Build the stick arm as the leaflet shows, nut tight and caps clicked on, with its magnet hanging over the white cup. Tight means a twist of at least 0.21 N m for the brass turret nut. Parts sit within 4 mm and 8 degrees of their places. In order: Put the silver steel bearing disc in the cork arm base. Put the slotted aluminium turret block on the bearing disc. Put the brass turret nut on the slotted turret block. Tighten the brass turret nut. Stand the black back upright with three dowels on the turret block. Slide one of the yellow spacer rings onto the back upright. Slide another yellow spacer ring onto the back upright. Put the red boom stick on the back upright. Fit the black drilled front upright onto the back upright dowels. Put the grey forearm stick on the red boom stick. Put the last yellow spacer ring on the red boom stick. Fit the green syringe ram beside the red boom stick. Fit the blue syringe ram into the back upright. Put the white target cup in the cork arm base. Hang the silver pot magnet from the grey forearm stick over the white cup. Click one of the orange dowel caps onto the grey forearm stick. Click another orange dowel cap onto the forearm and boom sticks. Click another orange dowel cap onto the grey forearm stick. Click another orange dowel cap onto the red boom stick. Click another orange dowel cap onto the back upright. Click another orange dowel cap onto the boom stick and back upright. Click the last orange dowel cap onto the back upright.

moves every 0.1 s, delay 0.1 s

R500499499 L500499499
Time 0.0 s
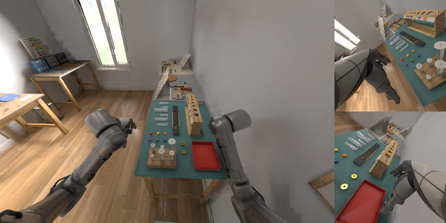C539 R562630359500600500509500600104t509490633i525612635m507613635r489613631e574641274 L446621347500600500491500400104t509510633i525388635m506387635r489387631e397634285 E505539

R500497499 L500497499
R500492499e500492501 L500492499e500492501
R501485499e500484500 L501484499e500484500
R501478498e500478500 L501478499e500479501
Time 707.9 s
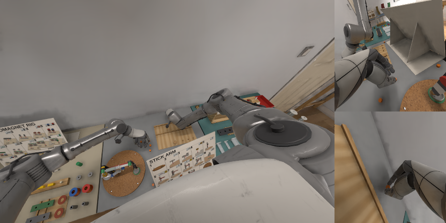C552 R509709398535590525442500582002t516537634i517564636m507547574r489544565e567602344 L455687322508595470404500473011t516463634i525436635m507436635r489435631e378608267 E476552

R503497501489500515500t500508498i501493498m500501497
R503497501490500516500t500509498i501492498m500500497r500501498
R504498501490500516500t500508498m500500497r500501498
R504499500489500516500t500508497r500501498
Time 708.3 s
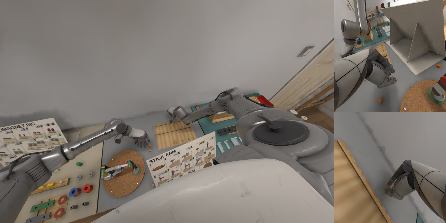C552 R509709398515598510442500582002t516538634i517564636m507548571r489545563e575600342 L455687322508595470404500473011t516463634i525436635m507436635r489435631e378608267 E476552

R504499501489500515500t500508497m500501498r500501498
R503499501489500515500
R503500501490500515500
R503500500490501515500
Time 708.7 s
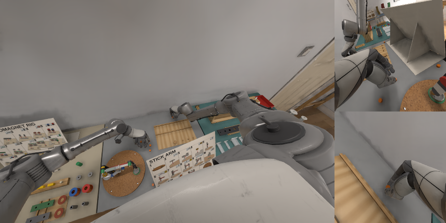C552 R509709398492600494442500582002t516538634i517564636m507549568r489547561e581602339 L455687322508595470404500473011t516463634i525436635m507436635r489435631e378608267 E476552

R503500500491501514500t500507498i501493497
R503501500491500513500t500506499i501493498
R502501500491500513500t500503500i501496499m500499502r500499501
R502501500492500512500t500504499m500499503r500499503
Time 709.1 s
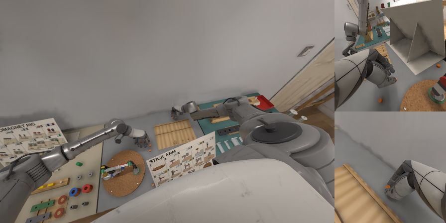C552 R510710398472594480442500582003t516538634i517564635m507549568r489547561e581607336 L455687322508595470404500473011t516463634i525436635m507436635r489435631e378608267 E476552

R501501500493500510500t500505498m500499503
R502501500494501509500t500506498i500494498r500499502
R501501499494501508500t500507498i501493498
R501503498496500506500t500505499i501494498r500500499
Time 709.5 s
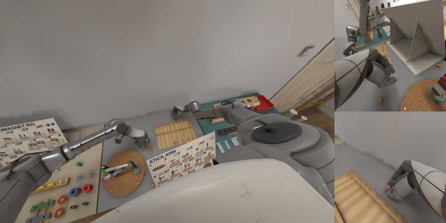C552 R510710398456584469443500582002t516538634i517564636m507548571r489545564e574612334 L455687322508595470404500473011t516463634i525436635m507436635r489435631e378608267 E476552

R500505498t500505499i501495499r500500499
R499506498t500504499i500496499m500500501r500500501
R499504499t500504499
R499502498t500504499m500500502
